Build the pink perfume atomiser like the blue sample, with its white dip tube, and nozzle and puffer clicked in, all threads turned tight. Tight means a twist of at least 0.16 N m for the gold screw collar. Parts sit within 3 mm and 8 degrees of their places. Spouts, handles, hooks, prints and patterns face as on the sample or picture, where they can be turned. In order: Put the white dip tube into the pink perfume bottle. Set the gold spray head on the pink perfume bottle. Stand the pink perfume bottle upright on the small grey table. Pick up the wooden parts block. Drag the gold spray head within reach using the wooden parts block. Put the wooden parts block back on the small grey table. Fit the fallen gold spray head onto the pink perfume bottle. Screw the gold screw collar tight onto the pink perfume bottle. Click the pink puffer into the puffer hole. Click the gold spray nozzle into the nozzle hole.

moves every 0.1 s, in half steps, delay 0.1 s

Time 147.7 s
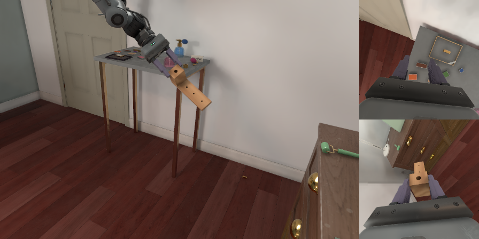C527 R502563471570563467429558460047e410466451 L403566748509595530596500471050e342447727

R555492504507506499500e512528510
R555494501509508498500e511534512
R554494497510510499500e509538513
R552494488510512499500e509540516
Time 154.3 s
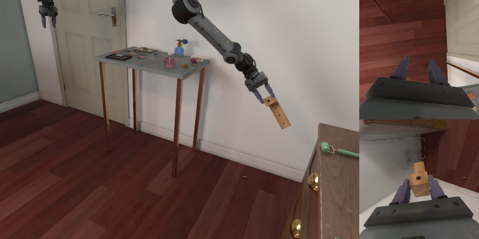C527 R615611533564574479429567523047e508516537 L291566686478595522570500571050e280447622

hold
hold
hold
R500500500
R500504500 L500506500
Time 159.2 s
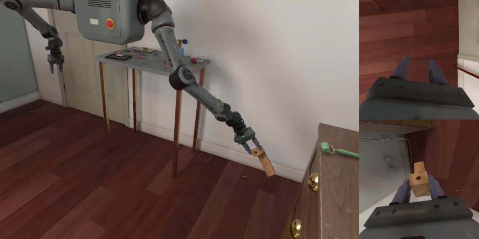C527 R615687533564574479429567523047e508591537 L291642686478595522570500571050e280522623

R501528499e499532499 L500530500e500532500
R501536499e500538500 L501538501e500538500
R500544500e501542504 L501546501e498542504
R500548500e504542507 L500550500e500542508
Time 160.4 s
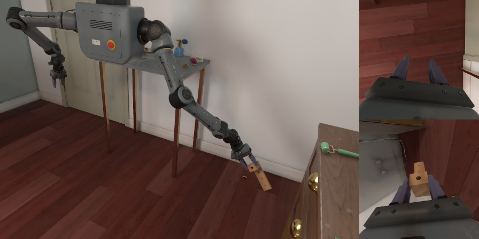C527 R615714533564574479429567523047e509616538 L291669686478595522570500571050e280547624

R500536500e497538497 L500536500e500538500
R501538499e499540499 L503540500e500540500
R501538499e499540499 L501540499e500540500
R500540500e500540500 L500542500e500540500
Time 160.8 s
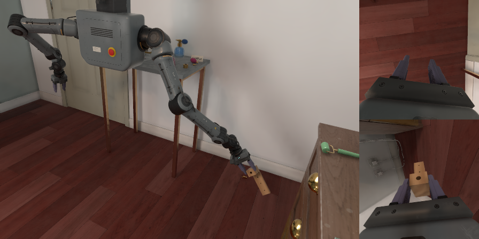C527 R615722533564574479429567523047e509625538 L291678686478595522570500571050e280556624

R500538500e499540501 L500540500e500540500
R501536501e499540499 L501538501e500538500
R501538501e499540499 L500538500e500540500
R501536499e497540497 L501538499e500540497
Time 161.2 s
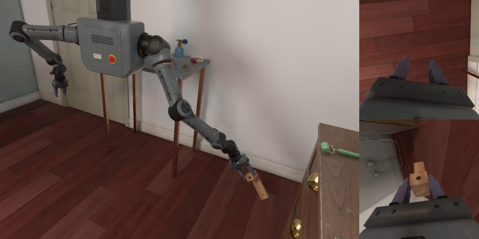C527 R615731533564574479429567523047e509633538 L291687686478595522570500571050e280565624

R501536499e497540497 L501538499e500540500
R500540500e499542499 L501542499e500540503
R500542500e499542501 L501544501e500542503
R501538501e499540499 L501540501e500542500
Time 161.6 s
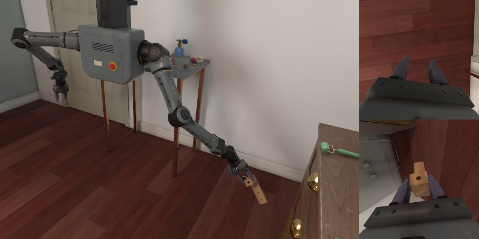C527 R615740533564574479429567523047e509643538 L291696686478595522570500571050e280574624

R500538500e499540499 L500540500e500540500
R501536499e499540499 L500540497e500540497
R501536499e499540499 L501540499e500540497
R500536500e499540499 L500538500e500540500
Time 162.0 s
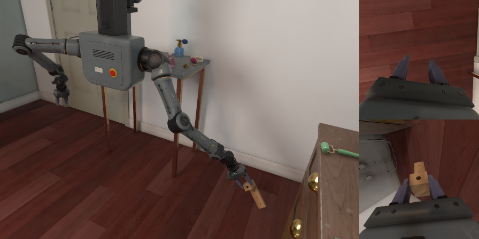C527 R615749533564574479429567523047e509652538 L291705686478595522570500571050e280583624

R500532500e496538496 L501532501e500536497
R501524501e493536490 L501526501e500534492
R501516499e496524493 L501518499e500524494
R501508499e499510499 L500510497
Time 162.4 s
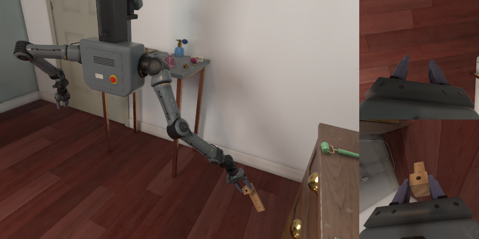C527 R615756534564574479429567523047e508660537 L291711687478595522570500571050e280591623

Re501502501
hold
hold
hold
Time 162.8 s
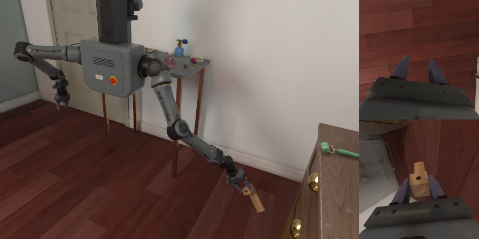C527 R615756533564574479429567523047e508661536 L291712686478595522570500571050e280593622

hold
hold
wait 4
B504500500
B516499500
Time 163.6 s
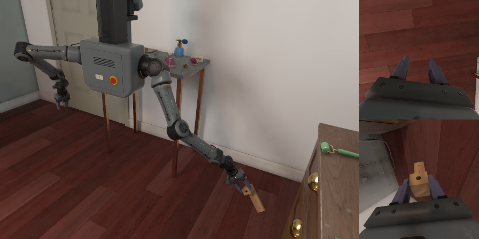C527 R615756533564574479429567523047e508661536 L291712686478595522570500571050e280593622

B530499500
B537499500
R513496523 B532499500
B517499500
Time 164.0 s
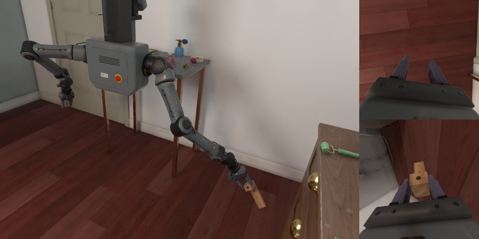C527 R621756545564574479429567523047e513661546 L297712698478595522570499571050e285593632

hold
hold
hold
hold
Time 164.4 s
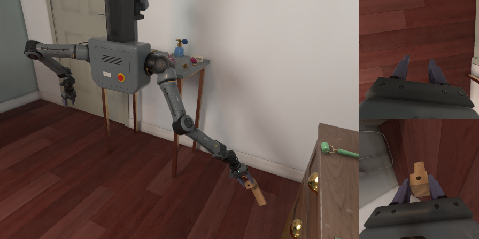C527 R621756545563574479429567523047e515661550 L297712698478595521570500571050e287593637

hold
hold
hold
hold
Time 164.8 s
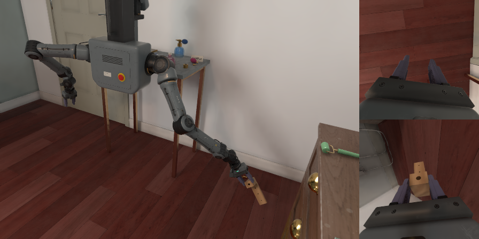C527 R623756549564574479430567523047e515661550 L299712702478595522570499571050e287593636

hold
hold
R505498512
R506498516503502500500
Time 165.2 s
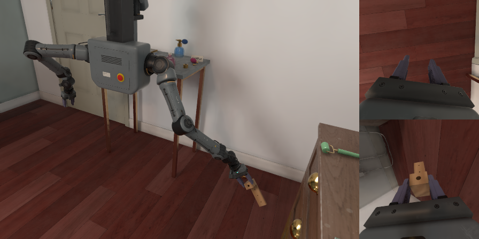C527 R622756546564574479429567523047e515661550 L297712699478595522570500571050e287593636

R506498519507506502500e510496502
R505498523510510502500e518494502
R507500534513512502500e521494505
R508500547518516502500e522496507
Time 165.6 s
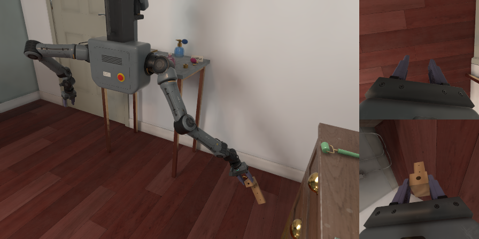C527 R623756551561577480430564531047e517660551 L298712700478595522570500571050e287592636

R510500556522520504500e528492510
R509500560525522504500e531490510
R508498563530526503500e528490513
R506498563531528501500e525494512
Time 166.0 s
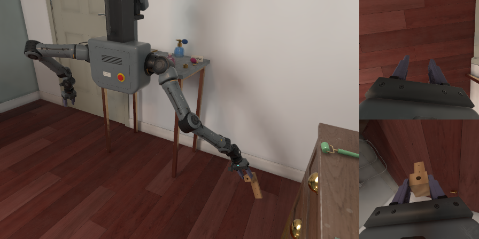C527 R625757566555582486436553556047e525658554 L298712700478595522570500571050e287593636

R503500562533530500500e524492511
R501500564536532497500e522492510
R501498564537532496500e517492506
R499498561537532493500e513496502
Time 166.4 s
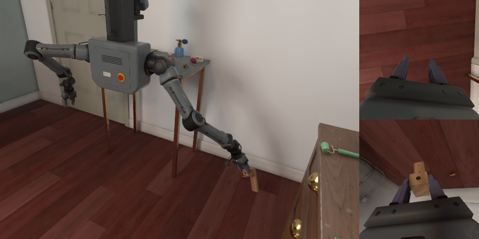C527 R625757578553584493451538578047e528657556 L298712700478595522570500571050e287592636

R497498557534532490500e510494499
R496498549532532490500e510494502
R495498545529530490500e508496503
R497498541526526487500e507496502
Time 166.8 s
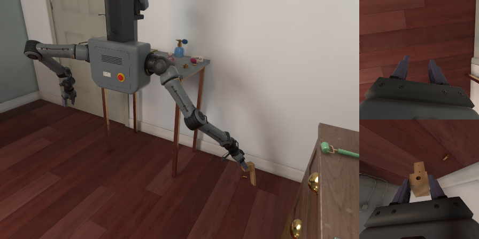C527 R625757590558581501474518595047e531655556 L298712700478595522570500571050e287592636

R497498535523522487500e507498502
R495498527519520491500e506498503
R496500520515516492500e507498505
R498498513510510493500e506502503
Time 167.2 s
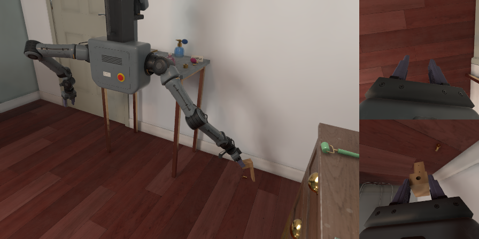C527 R623757598564576503492503600047e532655557 L298712700478595522570500571050e287593636

R498498507506506495500e501500501
R500498503
hold
hold
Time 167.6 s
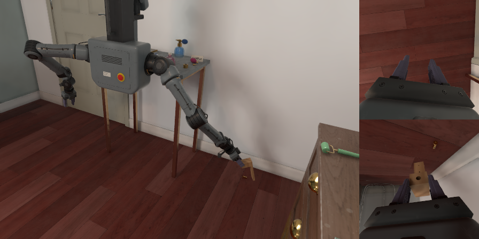C527 R623757599567575503495500600047e533654558 L298712700478595522570500571050e287592636

hold
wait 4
R483506505500500503500
R466516510500498508500
R450524516498496513500
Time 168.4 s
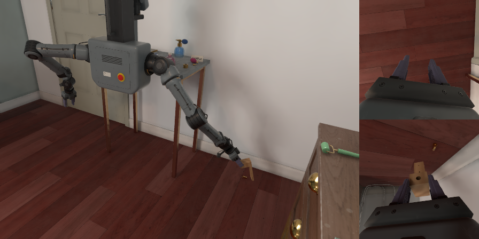C527 R621758600565576503495500600047e532655557 L298712700478595522570500571050e287592636

R444526519499496514500
R454520515499496511500
R470512509500498508500
R487504504
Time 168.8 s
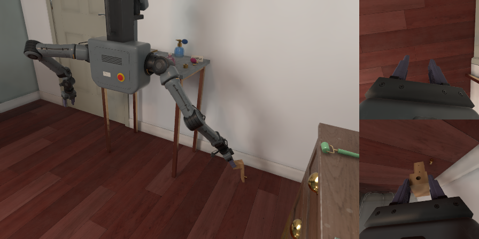C527 R610763603557582504492500600047e530656556 L297712700478595522570500571050e287592636

R499500501
hold
hold
hold
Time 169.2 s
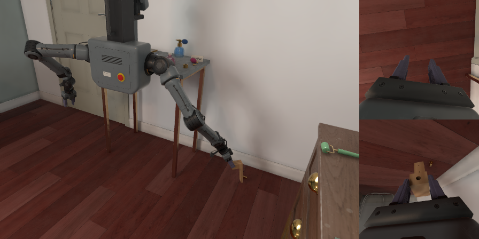C527 R609764603556583504492500600047e529656556 L298712700478595522570500571050e287592636

hold
hold
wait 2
R517502504499498496500
R534508507500498492500
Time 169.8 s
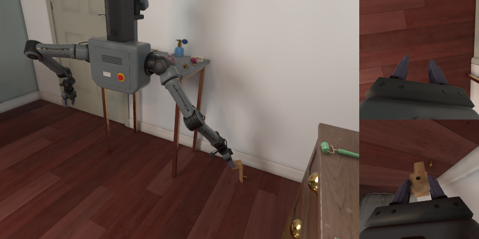C527 R610764604556582504492500600047e530657557 L298712700478595522570500571050e287592636

R545512511502500490500
R550512511501500489500
R546512509501498489500
R538512506500498492500
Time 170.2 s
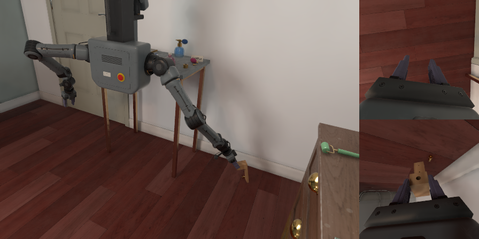C527 R619767606562579505491500600047e532659565 L298712700478595522570500571050e287592636

R527512503500500494500
R518512502
R514514501
R513512499
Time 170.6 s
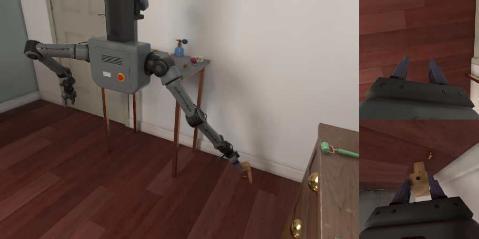C527 R625770606564577506491500600047e534662578 L298712700478595522570500571050e287592636

R510508502
R507504502
hold
hold
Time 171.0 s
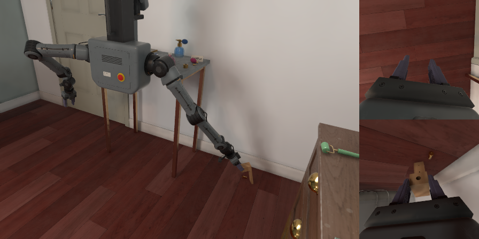C527 R627772607564577506491500600047e534662583 L298712700478595522570500571050e287592636

hold
hold
hold
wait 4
R501500507
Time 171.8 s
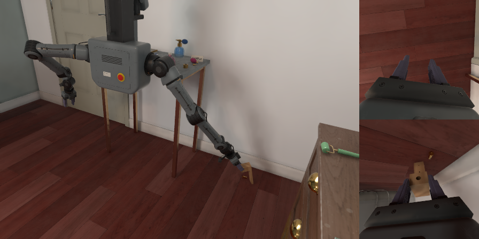C527 R626772606564577506491500600047e534662583 L298712700478595522570500571050e287592636

R499500517500496497500
R499500525500494497500
R499500528500494500500
R497498530500494500500
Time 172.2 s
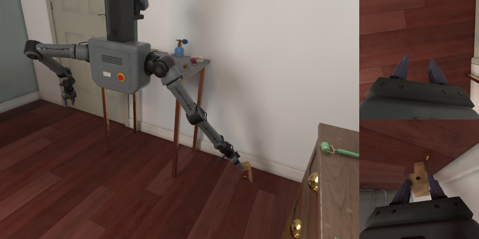C527 R626772610564576508488500599047e534662585 L298712700478595522570500571050e287592636

R499498528
R496500525501496499500
R495500524500494500500
R494502517
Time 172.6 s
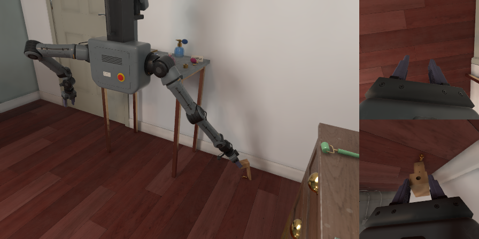C527 R625772616563577510484500599047e534663587 L298712700478595522570500571050e287592636

R492502512500498500500
R488502505
R486500497
R482500492500500500500
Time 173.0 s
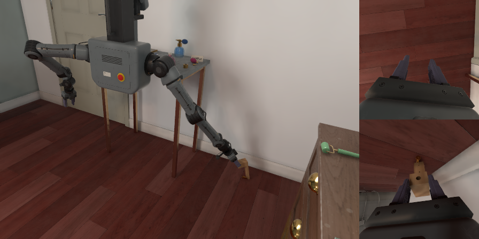C527 R623773619563577511482500598047e534663587 L298712700478595522570500571050e287592636

R479500492500500503500
R478498493
R479496495500500500500e499496463
R483498496e501496475
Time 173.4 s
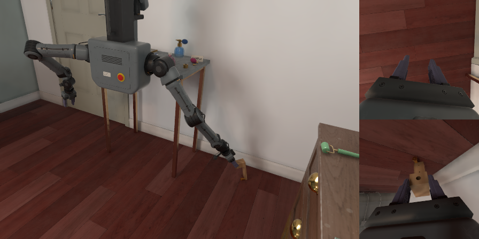C527 R618773617562578511483500598047e532663580 L298712700478595522570500571050e287592636

R490498498500500503500e499498484
hold
R499498501
hold
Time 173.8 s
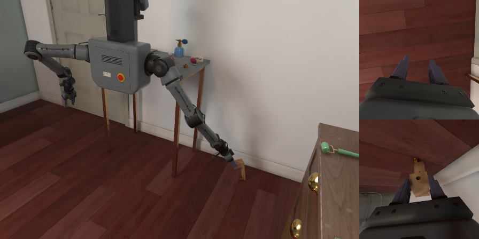C527 R616773617560579511482500598047e532663576 L298712700478595522570500571050e287593636

hold
hold
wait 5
R501500499
R504500496
